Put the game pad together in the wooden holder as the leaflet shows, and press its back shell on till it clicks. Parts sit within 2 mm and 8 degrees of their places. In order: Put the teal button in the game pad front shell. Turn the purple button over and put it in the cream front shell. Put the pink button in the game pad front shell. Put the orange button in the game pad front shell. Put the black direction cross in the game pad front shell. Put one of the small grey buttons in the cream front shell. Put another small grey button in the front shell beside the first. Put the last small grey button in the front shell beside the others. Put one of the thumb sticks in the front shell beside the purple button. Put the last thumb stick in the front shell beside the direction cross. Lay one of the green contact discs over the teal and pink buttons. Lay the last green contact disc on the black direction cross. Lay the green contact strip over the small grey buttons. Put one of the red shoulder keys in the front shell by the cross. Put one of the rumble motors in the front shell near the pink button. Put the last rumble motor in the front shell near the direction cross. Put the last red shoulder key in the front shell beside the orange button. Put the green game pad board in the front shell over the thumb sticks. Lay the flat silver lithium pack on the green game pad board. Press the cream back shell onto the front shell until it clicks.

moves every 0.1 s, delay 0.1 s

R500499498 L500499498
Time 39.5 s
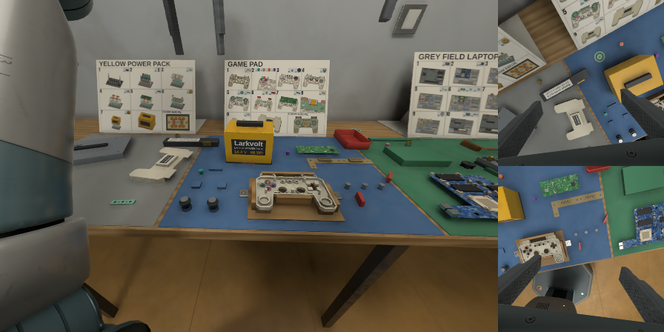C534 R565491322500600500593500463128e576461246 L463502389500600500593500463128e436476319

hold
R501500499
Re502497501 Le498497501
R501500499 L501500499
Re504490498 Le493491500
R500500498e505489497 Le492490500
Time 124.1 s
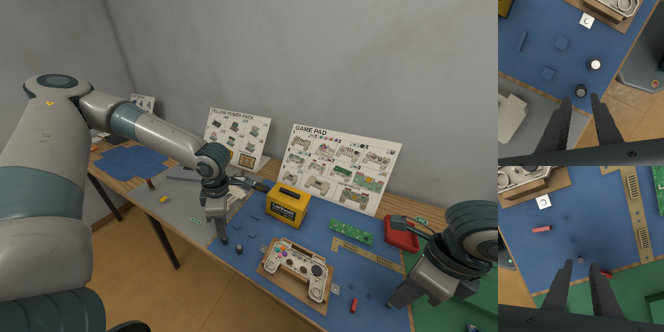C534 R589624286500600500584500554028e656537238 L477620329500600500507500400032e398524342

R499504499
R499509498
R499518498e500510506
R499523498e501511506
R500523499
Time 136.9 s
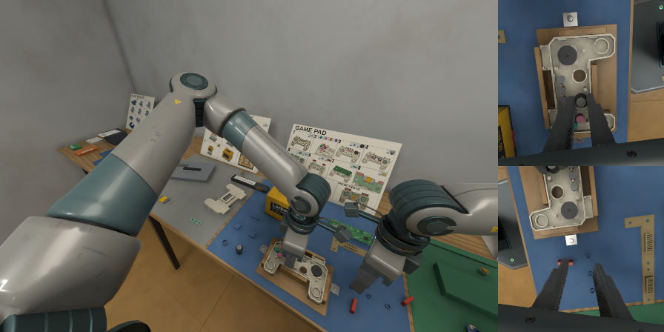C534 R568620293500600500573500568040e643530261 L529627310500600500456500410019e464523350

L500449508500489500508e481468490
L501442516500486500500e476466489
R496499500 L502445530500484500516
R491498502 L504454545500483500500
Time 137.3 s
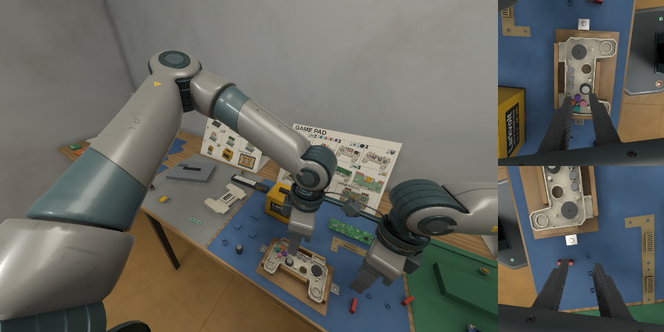C534 R568620293500600500573500568040e643530262 L529609315500600500470500405035e457511347

R479498507 L505469557500483500509
R465498512e472494536 L506483564500482500500e485504504
R451499517500500499497e460493548 L506493568500483500508e492509506
R442499520e451493554 L506498569501483500500e497511506
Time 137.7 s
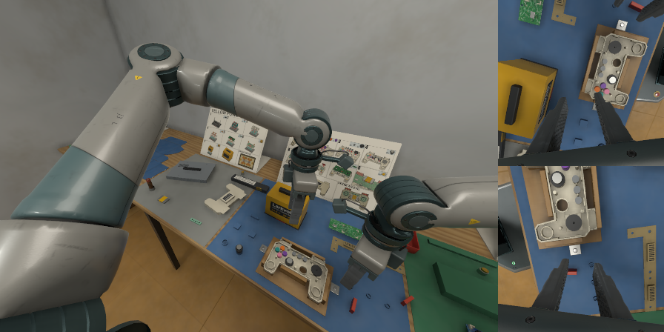C534 R558620297500600500573500568037e635529272 L532601335500600499490499400052e451512348

R436499521500499500500e445496554 L506499569501483500503e501514506
R434499521e442498551 L506500569502483500500e505514506
R433500521501499501496e441500546 L507500569501483500500e510515506
R434500522e440501542 L507500569502483500500e514516505
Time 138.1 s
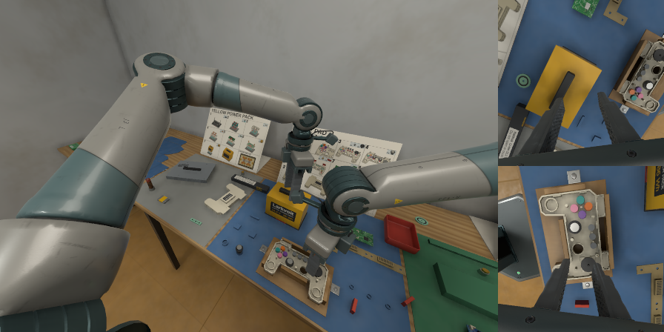C534 R537620304501600500573500569033e616527289 L534601358499600499510499401055e452516349

R434500522e440503537 L507501569502483500500e519518505
R434500522e439505533 L508505569502483500500e524521505
R434499521e439506530 L507515563502483500500e525526505
R434499521e439507526 L506531552501484500500e526532507
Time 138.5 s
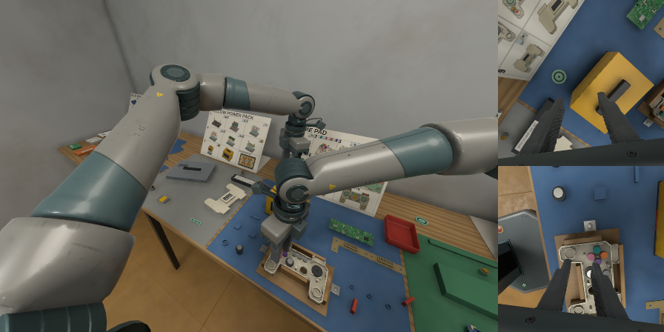C534 R515620312501600500573500569033e595527301 L537602382500600499530499405055e458522351

R437500521e441508521 L504545535501488500500e520535508
R441500520e445508517 L503553518502493500500e514534507
R451500516 L502550506e508530506
R464501511 L501539500e505524505
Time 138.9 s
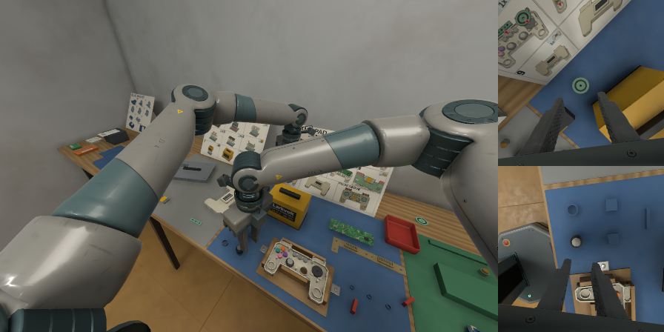C534 R495620319500600500573500569033e575529307 L538618391499600499540500408055e464533353

R479501506 L501525499e504516503
L501512499
hold
R500499499500499500500
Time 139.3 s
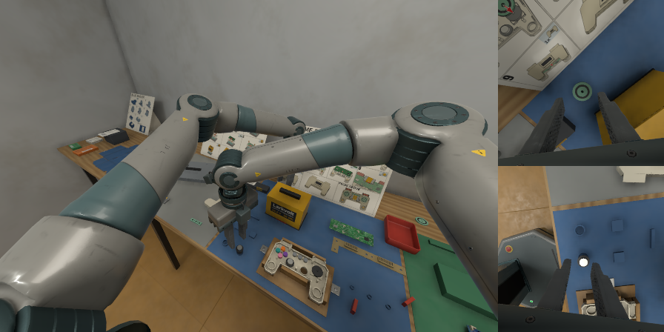C534 R489621321500600500573500569033e570530308 L538625391500600500540500408055e464536354

R500499499
hold
hold
hold
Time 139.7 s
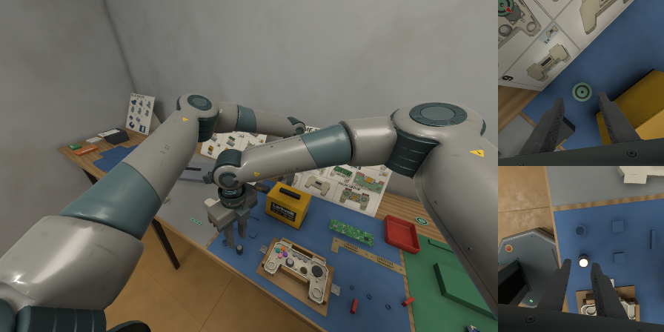C534 R489621321500600500572500569033e569530309 L538625391500600500540501408055e464536354

hold
R502499498 L501499498
L502499498
R502499498
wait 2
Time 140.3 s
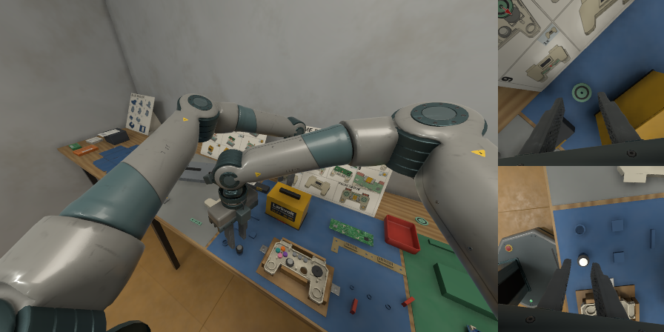C534 R490621320500600500572500569033e570530309 L538625391500600500540501408055e464536354

L500498498
hold
R501500499
R502503499
R503509500
R504517500
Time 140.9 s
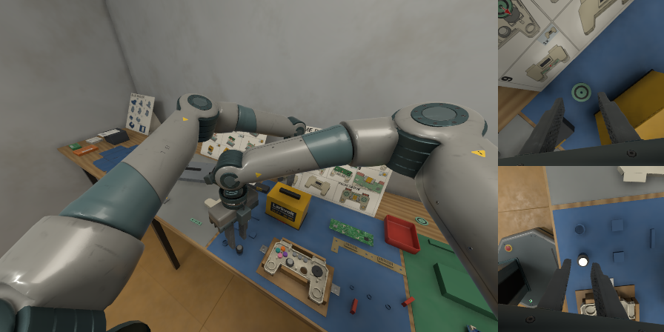C534 R490622321500600500572500569033e570531309 L538625391500600500540501408055e464536354

R504523500
R503523500
R501519499
R501513499
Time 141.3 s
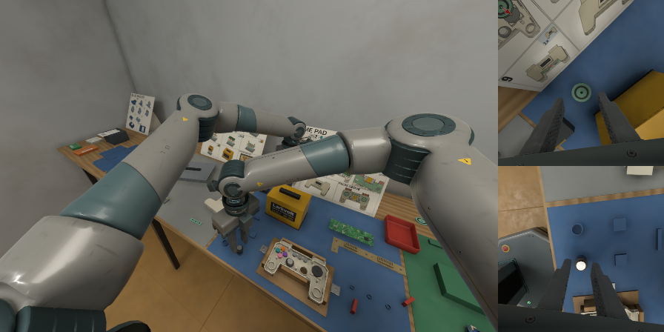C534 R491630321500600500572500569033e570536310 L538625391500600500540501408055e464536354

hold
R501503499
hold
hold
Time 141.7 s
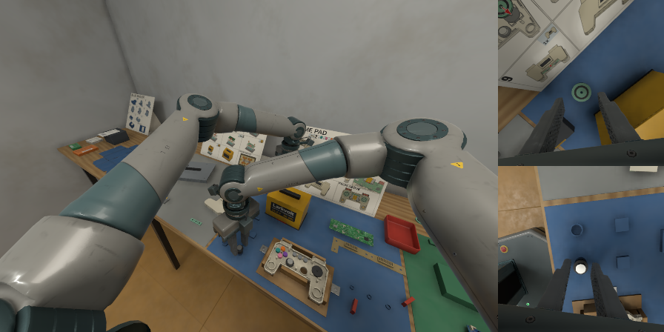C534 R491632321500600500572500569033e570537310 L538625391500600500540501408055e464536354

R500499499500500500480
hold
hold
hold
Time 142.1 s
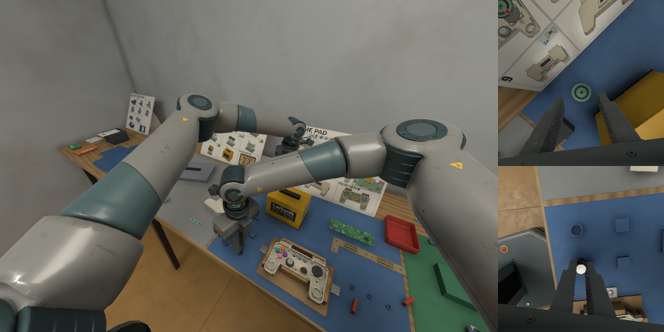C534 R491631321500600500572500569015e570537310 L538625391500600500540501408055e464536354

R501498499
R501492499
R502484498
R508471496
R517461493
R533461487e535474486
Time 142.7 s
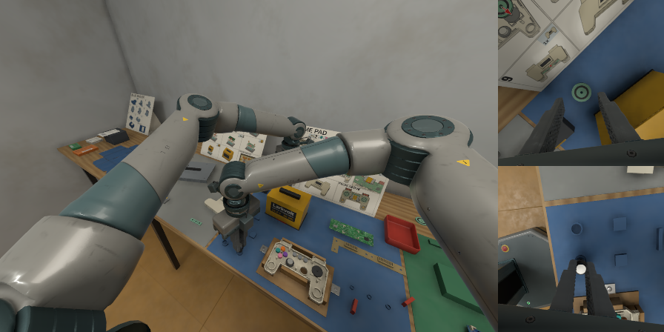C534 R492626320500600500572500569015e573532309 L538625391500600500540501408055e464536354

R547469482e550478482
R559481478e560483478
R564490476e564492476 L501499499
R566497475e564496473
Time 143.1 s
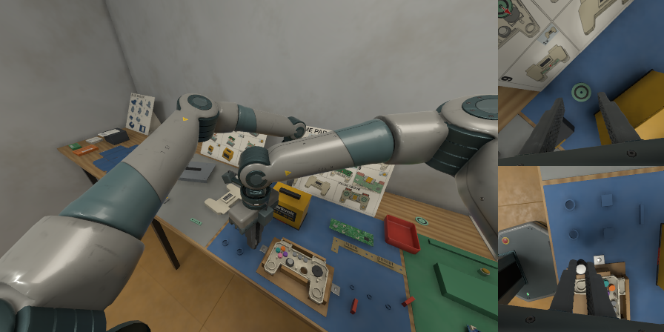C534 R508616315500600501572500569015e591525302 L538625391500600500540501408055e464536354

R565501475e563501471
R563505476e560504469
R557508478e555508470
R542514484e540513479
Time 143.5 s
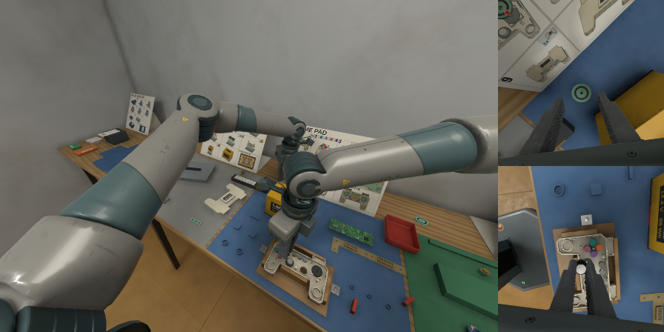C534 R529616307500600500572500569015e611525292 L538625391500600500540501408055e464536354

R526517489e524514489
R511515495e509512498
R503510498e503508501
Re501504501
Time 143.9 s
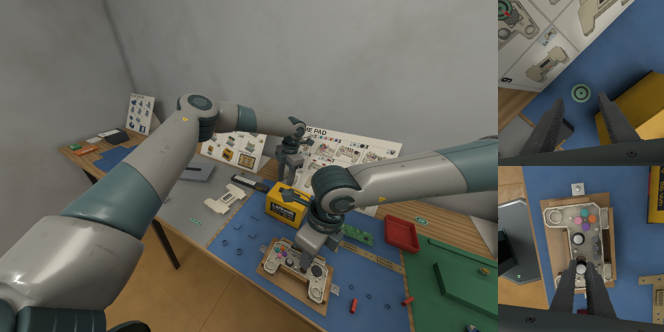C534 R538622304500600500572500569015e617529289 L538625391500600500540501408055e464536354

hold
hold
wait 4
R498499499
hold
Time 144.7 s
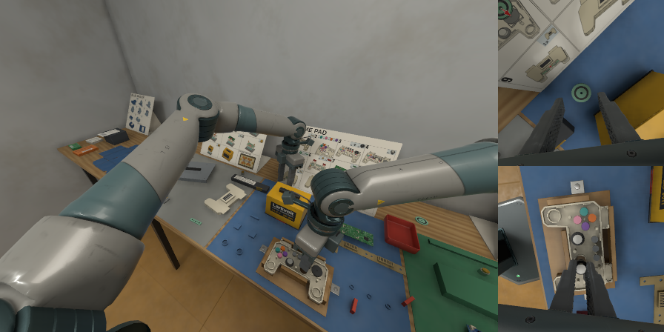C534 R538622304500600500572500569015e617529289 L538625391500600500540501408055e464536354

hold
hold
hold
R500501499
R500503499
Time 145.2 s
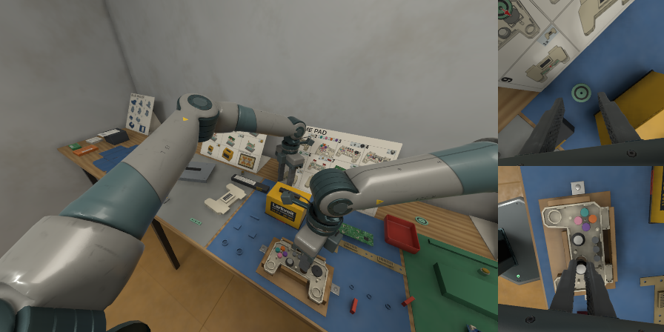C534 R538622304500600500572500569015e617529289 L538625391500600500540501408055e464536354

R500505499
R500506499
R500506499
R500505499
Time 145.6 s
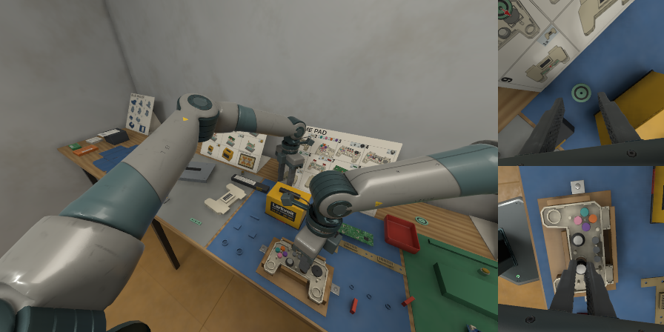C534 R538624304500600500572500569015e617531290 L538625391500600500540501408055e464536354

R500505499
R500505499
R500506499
R500506499
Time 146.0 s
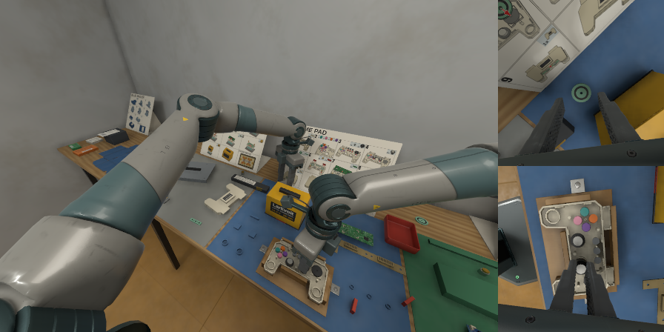C534 R538626304500600500572500569015e617532290 L538625391500600500540501408055e464536354

R500507499
R500506499
R500506499
R499505499
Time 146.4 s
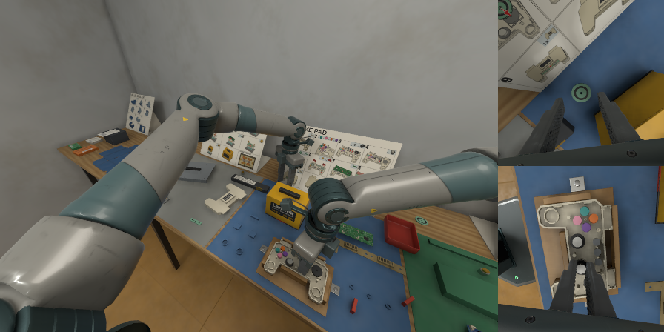C534 R538628304500600500572500569015e617534291 L538625391500600500540501408055e464536354

hold
hold
R500500499
hold
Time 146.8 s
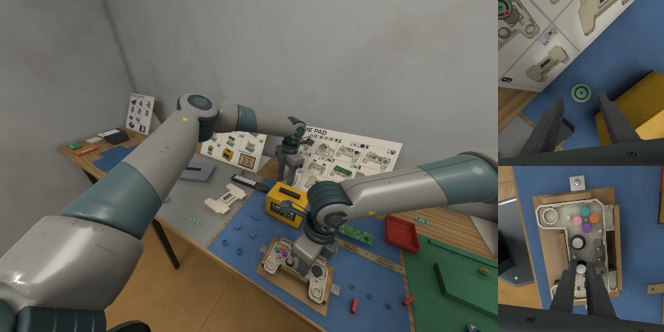C534 R538630304500600500572500569015e616535291 L538625391500600500540501408055e464536354

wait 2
R500499499500500500504 L499504499
L499510498
L499520498
L499527498
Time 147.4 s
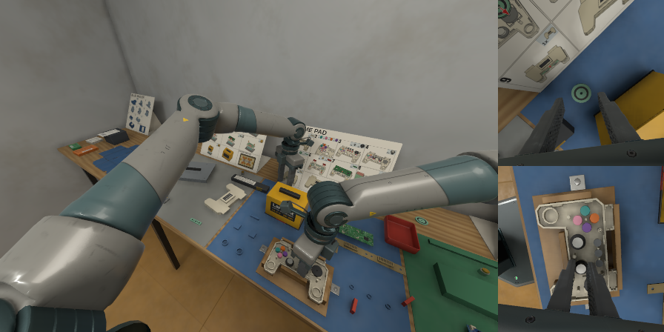C534 R538630304500600500572500569019e617535291 L538628391500600500540501408055e464538354

L499528499
R499498499 L499523499e506516502
R499493499 L500513499e506510501
R501485500501501500500 L499507499e504505500
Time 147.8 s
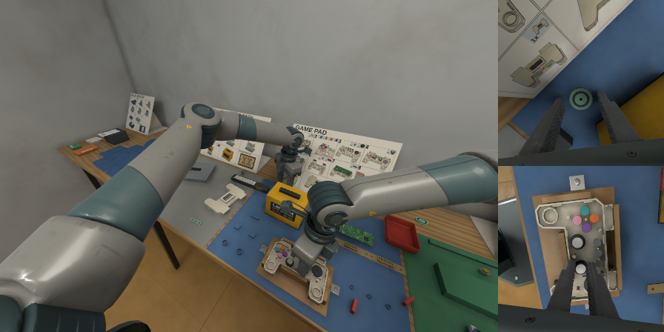C534 R538629304500600500572500569019e616535291 L538636391499600500540500408055e465543355

R508474502501506500500
R519467506500512500500 L500500499500500499481
R535469512500518500500e529482470
R548476517500521501508e535489464
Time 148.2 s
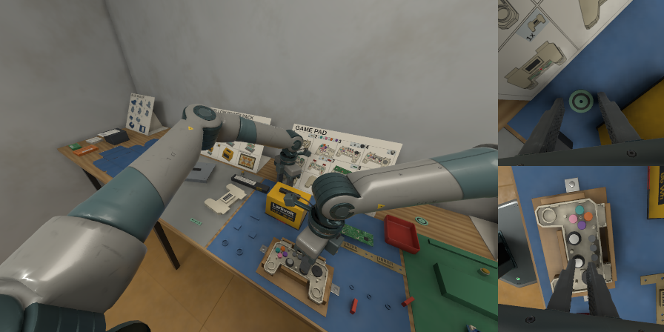C534 R543620306500600500579500561019e622529286 L538637391500600500540500408037e465543355

R558486521500523500500e540496461
R562493522500523500514e537504463
R563498523500523500500e534507465
R563499523500523500520 L499499499
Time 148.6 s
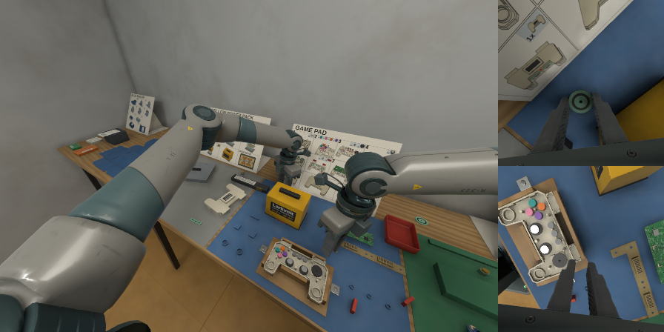C534 R563617314499600500593501538019e634528272 L538637391500600500540500408038e464543355

R563499523500523499500
R563499523500523499523 L499498499
R563499523500523499500 L499492499
R563499523500523499506e515507480 L499482499
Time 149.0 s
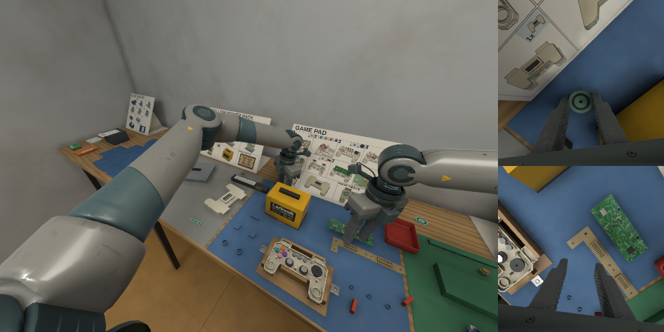C534 R584617322499600500599501512044e643531262 L538637391500600500540500408038e464543355

R563499523501523499500e511505484 L499466499
R563499523501523499505 L499452499
R562499523501523499500 L499440498500501500500
R562499523500523499500 L498433496500502500500e499467493
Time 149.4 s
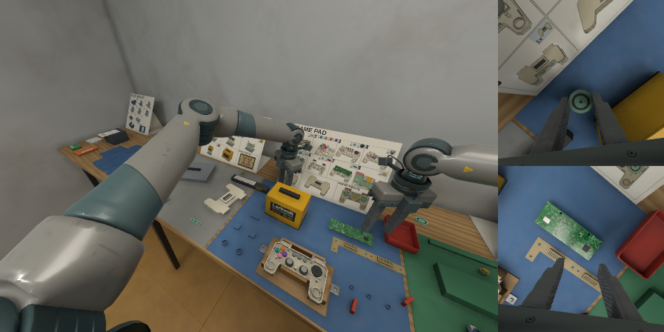C534 R603617329499600500599501488055e647533257 L538626391500600500540500408038e462535354

R562499523500523499500 L497433487500504501500e497464491
R562499523500523499500 L494437475500506501500e490462490
R563499523501523499500 L491451457499508501500e482466491
R562499524501523499500 L488465444499509500500e476470492
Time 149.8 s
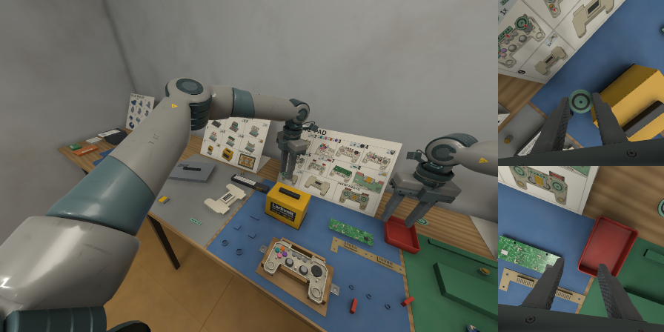C534 R624617337499600499592501462055e647536256 L537604386500600501535501406038e458522351

R562498524501523499500 L486481435499509500500e475476493
R561499524501523498500 L485491431499509500500e477481494
R562501524500523498500 L484498429499508500500e481484494
R560504523500523498500 L485500428499508500500e485486494
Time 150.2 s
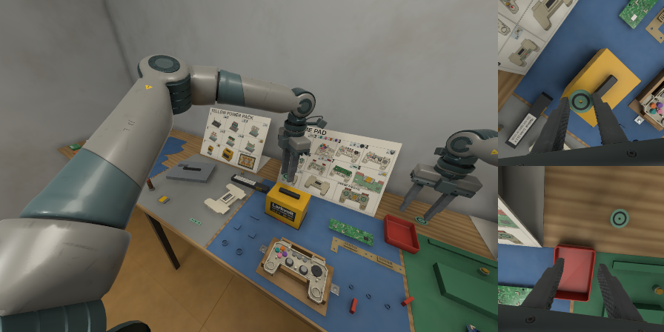C534 R646617345499600500579501438055e645539261 L533598365500600501525501403038e449513348

R555510521501522499500 L484500428499508500500e489487494
R546517518501519499500 L485501428499509500500e493487494
R530520513501515499500 L485505429499509500500e498490495
R516519508501510498500 L486513431499509500500e504494497
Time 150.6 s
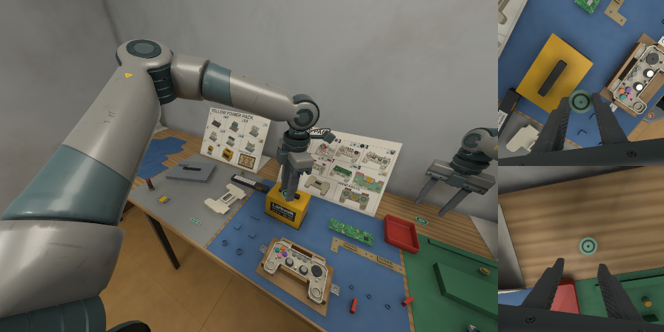C534 R666622352498600500560501420055e639546272 L528598338500600502514502401038e446507345

R505513503 L487528439498509501500e511504502
L489543449498508501500e519513506
L492555464498508500500
L494558477499508500500
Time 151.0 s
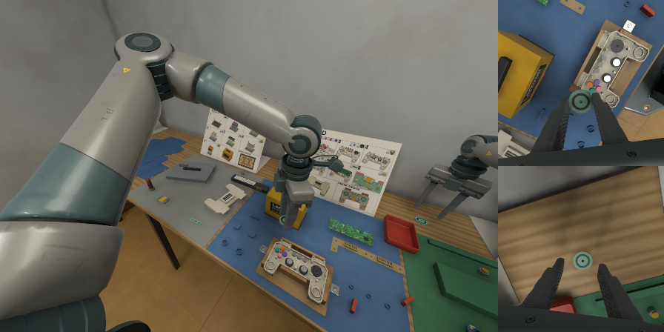C534 R667625353500600500556500417055e639548273 L524608322499600501506501400038e451509346

R498499500500500500500 L496550488499507500500
R498498500 L497538493
L498523497
L499512498500501499500
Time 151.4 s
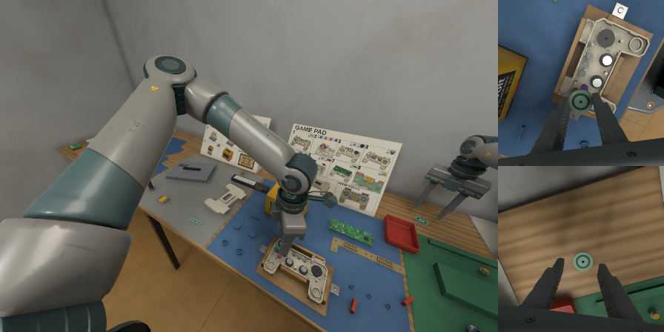C534 R667626353500600500556500417055e639548273 L523624317499600500499500400038e456518350

L499505499
hold
hold
hold
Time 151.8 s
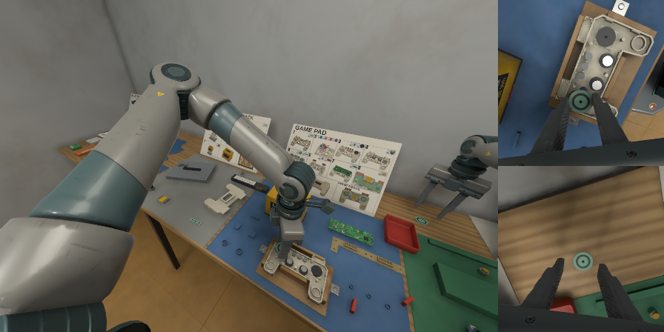C534 R667625354500600500556500417055e639548273 L523626317500600500498500400038e456519350

hold
hold
R498498499 L498499500
R497498499
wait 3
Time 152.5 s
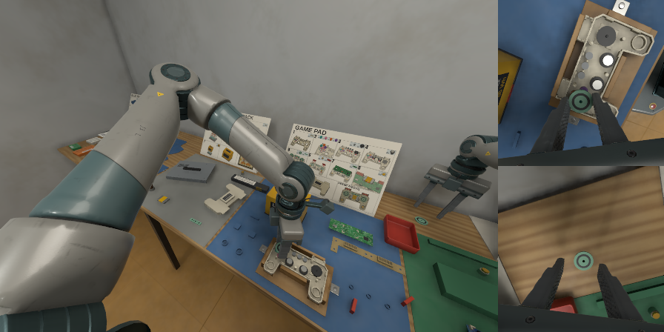C534 R667625354500600500556500417055e639548273 L523626317500600500498500400038e455519350

L498500500
L498502499
L498504499
L499506499
L499506499
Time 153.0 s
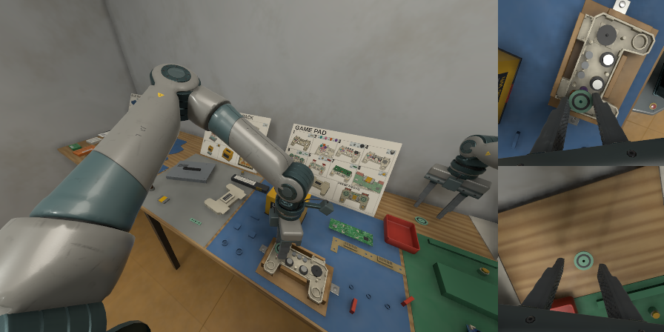C534 R667625354500600500556500417055e639548273 L523628317500600500498500400038e456520351

L499505500
L499504500
hold
hold
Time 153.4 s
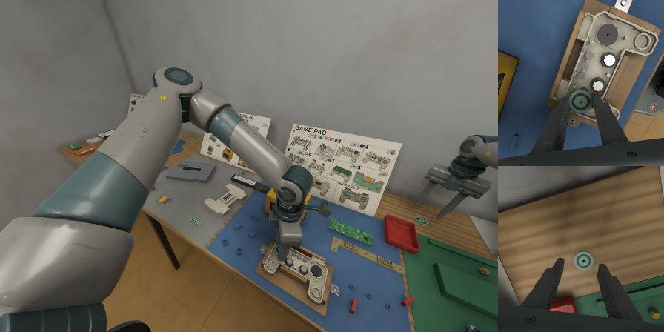C534 R667625354500600500556500417055e639548273 L523629318500600500498500400038e456522351

hold
R499504497 L499500499500500500505
R499510496
R499520495
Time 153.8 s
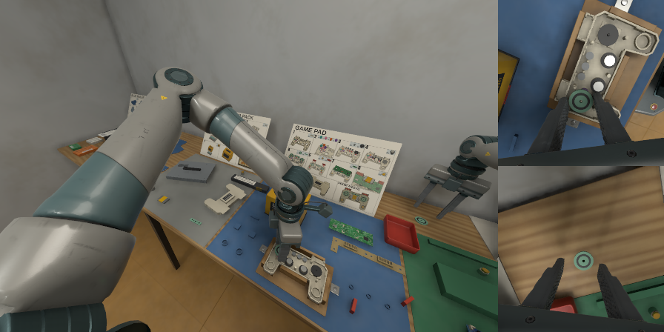C534 R667627353500600500556500417055e639548272 L523629317500600500498500400042e456522351

R499527495
R498528496
R498523497 L499499499
R498513499 L499493499
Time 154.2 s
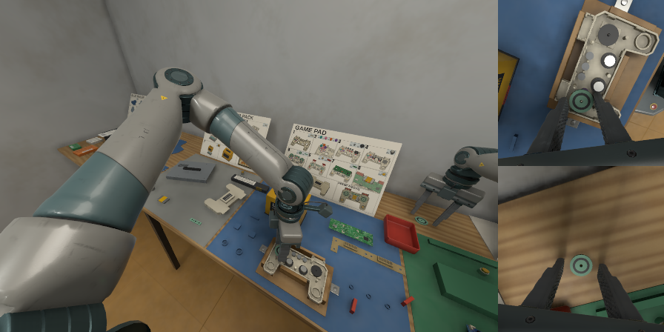C534 R667637352500600500556500417055e640553272 L523629317500600500498500400042e456522351

R499507499 L497486500500501500500e495490497
L487478505500504500500
R498499499500500500481 L474474510500507500496
L458478517500509500500
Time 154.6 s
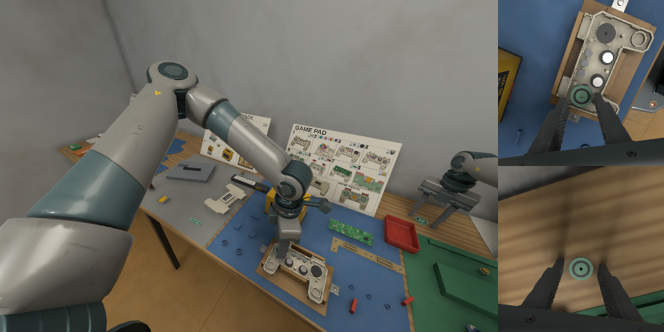C534 R667638352500600500556500417047e640554272 L520624319500600500494500400043e451518350

L446485522500511500492
L440493525500512500500e426504496
L437497526500513500497e425508492
L437499525500513500500e425510488
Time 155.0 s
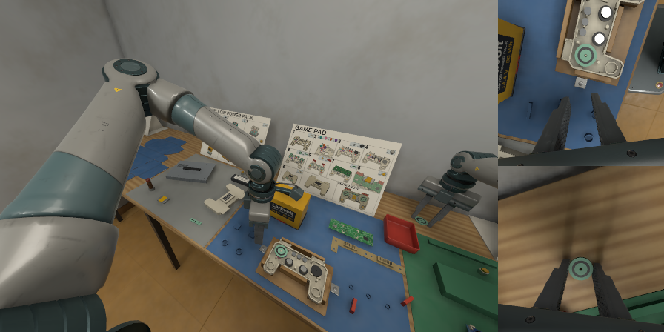C534 R667638352500600500556500417038e640554272 L501620327500600500481500402032e427518349

L437499525500513501497
L437499525501512501500
R499498499 L438499525501512501500
R499492499 L438499525501512501500
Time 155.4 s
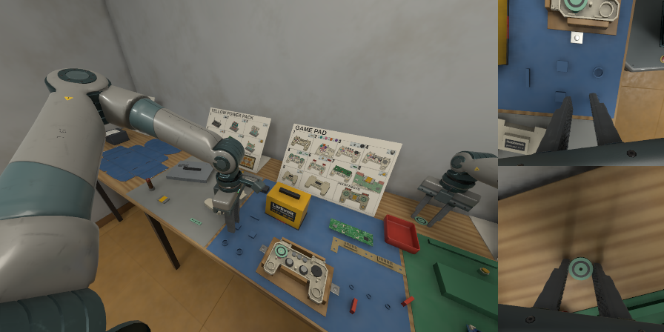C534 R667638352500600500556500417038e640554272 L481620335500600500467500406029e400523342

R499483498500499500500 L438499525500513501500e431534471
R496468497500494499500 L437500526500513501500e435535468
R489456494500488499500 L438502525500512501500e441533466
R475452489500482500500 L442506524501511501500e451528467
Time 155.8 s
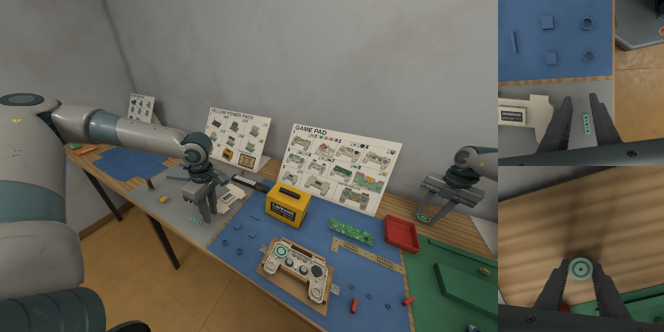C534 R666630352500600500561500420038e641549270 L460620344500600500453500412029e377534331

R462456483500479500500 L449509521501510501500e462529472
R449469477500478501500 L464512515501508501500e474526481
R441481475500478501500 L479513509500505501500
R436492473500478501500e510485479 L491510504500503501500
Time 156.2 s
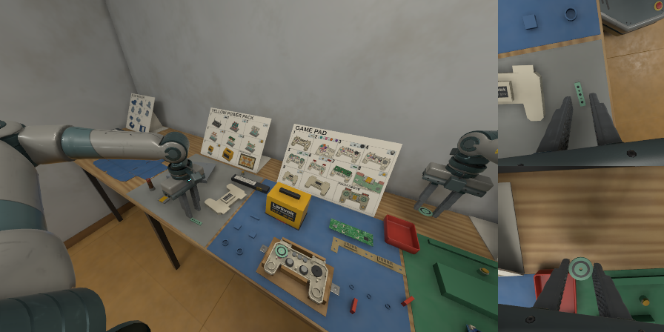C534 R651618346501600501578500438038e647540261 L446624350500600500444500417029e367543323

R435497473499478501500e507488482 L497505501
R434500472499478501500e504490488
R434500471499478501500 L500499499501500500500
R433500472499478501500 L500499499
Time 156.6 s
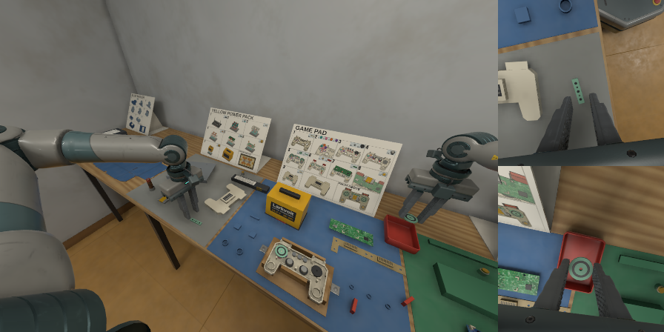C534 R629617337501600501591499460038e649535255 L445625351500600500443500418029e366544323

R433500472499478501500
R433500472499478501500
R434500472500478501500e494494508
R434500473500478501500e491493513
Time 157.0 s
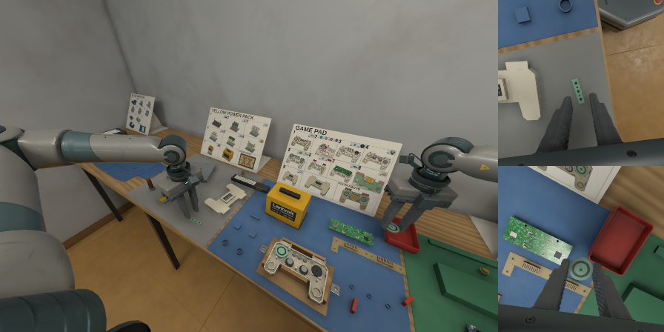C534 R605617327501600501599499487038e648533255 L445625351500600500443500418029e366544322

R433500473499478501500e489492517
R433500472499478501500e486493521
R433500472499478501500e483494525
R434500472499478501500e481494527
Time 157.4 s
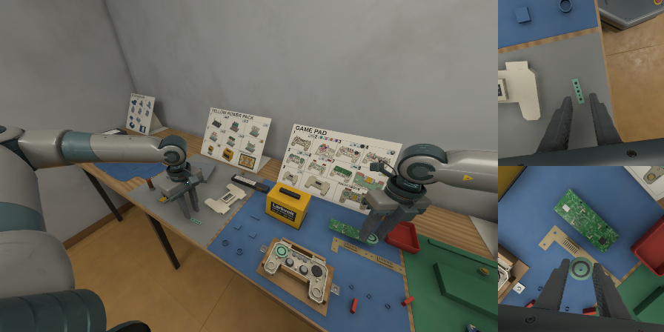C534 R585617319501600501599499510038e644530261 L445625351500600500443500418029e366544323

R434500473499478501500e477494531
R434501473499478501500e474494534
R435503473500478501500e469496537
R438508474500478501500e468500538
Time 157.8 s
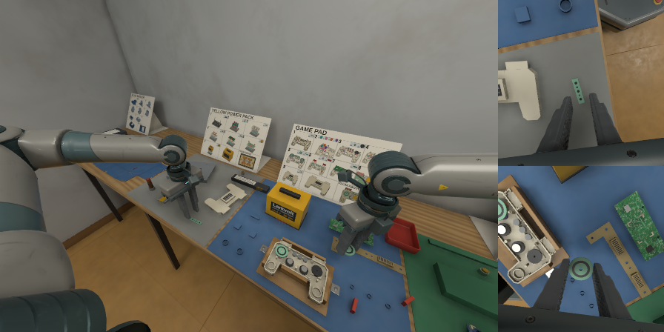C534 R563617310501600500594499535038e635527272 L445625351500600500443500418029e366544323

R445515476500480501500e468506537
R461520482499484501500
R476521489500488501500
R490517494
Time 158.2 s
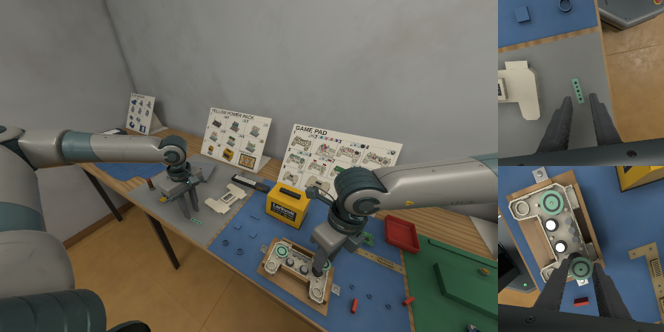C534 R548623304501600500585499553038e626530283 L445625351500600500443500418029e367544322

R497511497
hold
hold
hold
